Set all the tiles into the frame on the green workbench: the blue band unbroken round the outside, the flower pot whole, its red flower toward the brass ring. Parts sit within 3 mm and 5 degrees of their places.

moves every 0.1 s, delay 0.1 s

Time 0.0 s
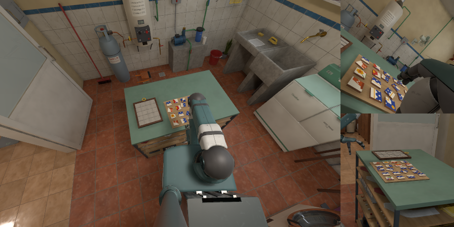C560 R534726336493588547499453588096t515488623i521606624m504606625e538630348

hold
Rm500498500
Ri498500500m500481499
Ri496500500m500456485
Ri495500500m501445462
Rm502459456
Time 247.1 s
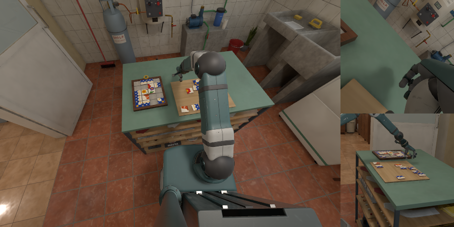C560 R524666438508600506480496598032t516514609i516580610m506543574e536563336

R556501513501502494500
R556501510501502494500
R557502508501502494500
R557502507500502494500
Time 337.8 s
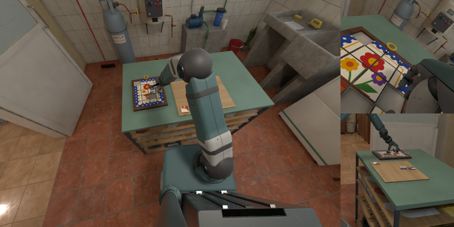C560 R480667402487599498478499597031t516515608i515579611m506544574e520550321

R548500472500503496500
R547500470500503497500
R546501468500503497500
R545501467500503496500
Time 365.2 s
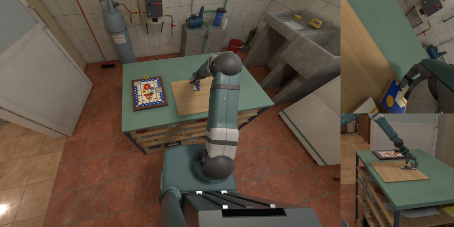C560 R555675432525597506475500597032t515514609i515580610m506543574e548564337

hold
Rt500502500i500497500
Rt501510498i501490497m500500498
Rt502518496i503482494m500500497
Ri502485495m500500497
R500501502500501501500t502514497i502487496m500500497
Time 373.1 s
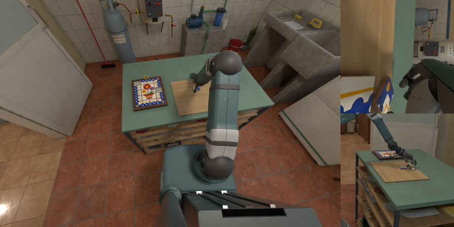C560 R556671434553573544437499578032t515514609i515580610m506543574e546562335

hold
hold
R500505500499501501500
R501509500498501502500
R501510500
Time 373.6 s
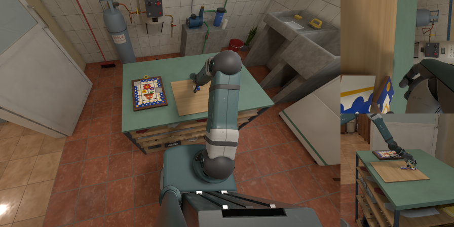C560 R556671434553573544437500577032t515514609i515580610m506543574e546562335

R501508500
R500505500500500500500
R500502500500501501500
R500501500498502503500
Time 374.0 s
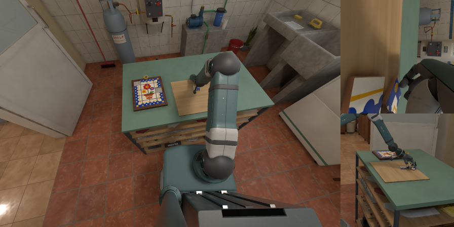C560 R557674434553574542437500578032t515514609i515580610m506543574e547564337

R501500500495505506500
R501500501493507509500
R501499502493509511500
R501500502493511512500
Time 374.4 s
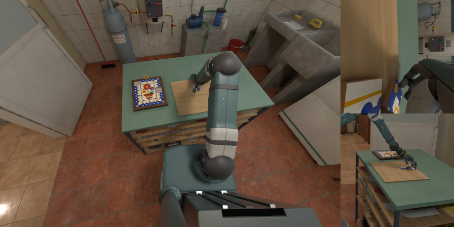C560 R557675434548581533444500583032t515514609i515580610m506543574e547564337

R501500501493512512500
R501500501494512512500
R501500501494512511500t501500500
R501500501495513511500
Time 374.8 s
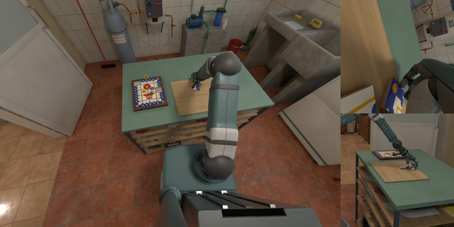C560 R557675434537591517458500591032t515514609i515580610m506543574e548565337

R501500501496513511500
R501500501497513511500
R501500501497514511500
R501500501498514511500
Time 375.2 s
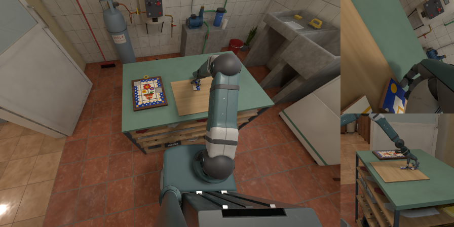C560 R556675434524597506476500597033t515514609i515580610m506543574e549566338

R501501500499514511500
R501501500499514511500
R502500500499514510500
R502500500500514510500
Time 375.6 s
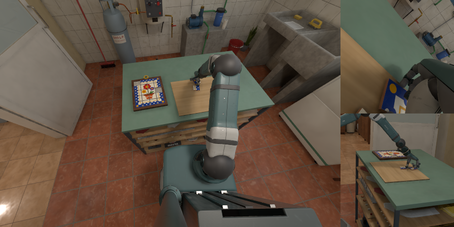C560 R556676434509600500497500600033t515514609i515580610m506543574e550566338

R502500500501515510500t500503499i500497499
R501500500502515510500t500509498i501490498m500500498
R501500500502515510500t501516497i502485496m500500497
R501500499502514510500i502485496m500500497
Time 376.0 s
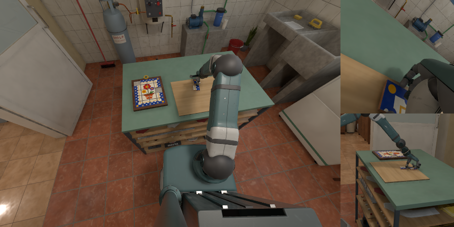C560 R556676434495600501518500598031t515515608i516578609m506543573e550566338

R502501499503514510500t501516496i502485495m500500497
R501501499503514510500t501515496m500500497
R501501499504514510500m500500497
R501502499505514510500t500513497m500500497
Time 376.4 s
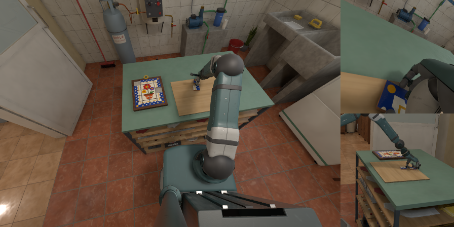C560 R556675434481598508537500593029t516517608i516578609m506544569e551565337

R501502499505514510500i502486496m500500497
R501502499505513510500m500500497
R501502499506512510500m500500497
R501502498506510508500
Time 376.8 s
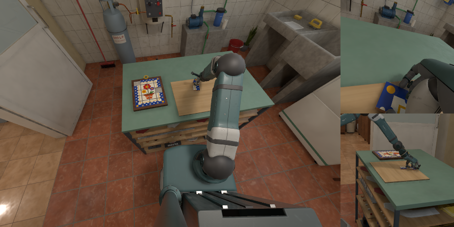C560 R556675434470594518553500585029t516517608i516578609m506544566e552565337

R501502498504507506500t500510498i501489497
R500501499501501501500t500503499i500496499m500500501
R499500501497496496500t500500501i500500501
R498499502495492493500
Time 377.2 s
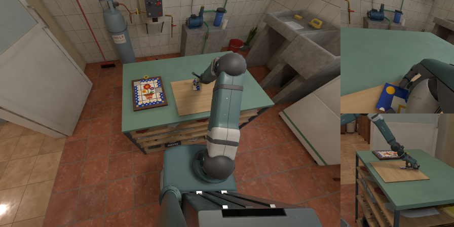C560 R556675434466590526560499580029t516517608i516578609m506544565e552564336

R498498502495490492500
R498497501495490492500
R498497501496492494500
R499498501497495496500t500499500m500500502
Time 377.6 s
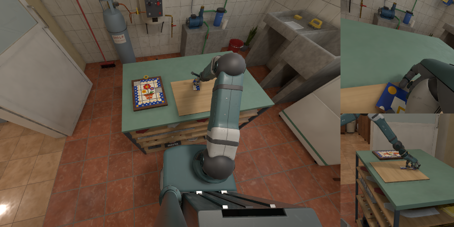C560 R555674434473595515548500588029t516517609i516578610m506544565e551564336

Rt500498500i500501500m500500505
R500502500m500500506
R500504499m500500506
Rt500499500i500501500m500500504
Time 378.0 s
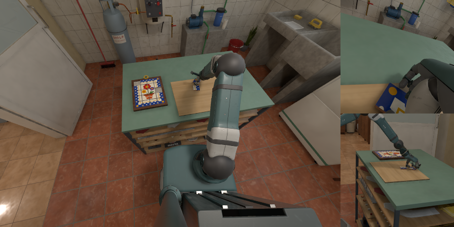C560 R555675434475596513546500589031t516515609i516579610m506543571e551565337

R500502500
Rt500503497m500500501
Rm500500501
Rt501504498
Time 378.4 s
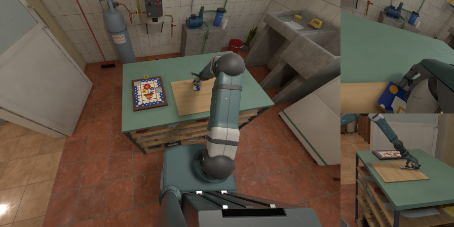C560 R555675434475596513546500589029t516517607i516580610m506543574e551565337

Rt500502500i500496499
Ri501495499m500500498
Rt500504499i501493496m500500497
Rt500505499
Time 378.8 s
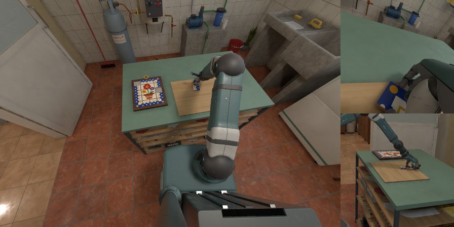C560 R555675434475596513546500589028t516517607i516578609m506543572e551565337

Rt500506498m500500498
Rt500507498i501494498m500500498
hold
Rt500507498i501492498
